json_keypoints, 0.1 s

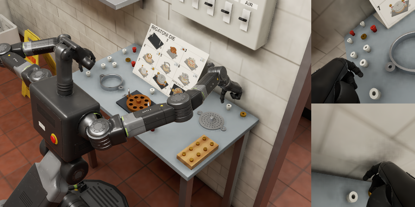R 754 -329 69, 0 0 -100, 91 -41 0, 45, tips 15 6 124, 15 88 125, 6 44 74, -10 40 66, -21 39 60. L 392 388 68, 0 0 -100, -100 -7 0, 46, tips 15 -5 124, 15 -88 125, 7 -43 74, -10 -40 66, -22 -39 60. Base. Camera -430 -1054 1245, 51 54 -67, 73 -68 0
{"right": {"points": [754.2, -328.9, 189.0, 724.4, -315.1, 69.0, 784.1, -341.9, 68.9], "thumb": [14.8, 5.6, 123.9], "index": [15.1, 88.4, 125.4], "middle": [6.5, 43.6, 74.4], "ring": [-9.7, 40.1, 66.0], "little": [-21.3, 39.1, 59.7]}, "left": {"points": [392.2, 388.0, 188.4, 359.4, 386.0, 68.5, 424.8, 390.3, 68.4], "thumb": [14.9, -5.2, 124.3], "index": [14.7, -88.2, 125.0], "middle": [6.5, -43.3, 74.5], "ring": [-10.3, -40.4, 65.6], "little": [-21.6, -39.4, 59.7]}, "base": [0.0, 0.0, 0.000]}

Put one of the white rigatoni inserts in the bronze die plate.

{"right": {"points": [754.2, -328.9, 189.1, 724.4, -315.1, 69.1, 784.0, -341.8, 69.0], "thumb": [14.7, 5.7, 123.9], "index": [15.1, 88.5, 125.4], "middle": [5.7, 43.3, 74.2], "ring": [-9.8, 40.1, 65.8], "little": [-20.7, 39.2, 59.7]}, "left": {"points": [391.7, 388.1, 184.7, 359.6, 386.3, 64.7, 423.4, 390.3, 64.7], "thumb": [14.9, -8.2, 124.3], "index": [14.7, -84.8, 125.0], "middle": [6.5, -43.3, 74.6], "ring": [-10.4, -40.3, 65.0], "little": [-21.1, -39.4, 59.4]}, "base": [-0.1, 0.0, 0.000]}
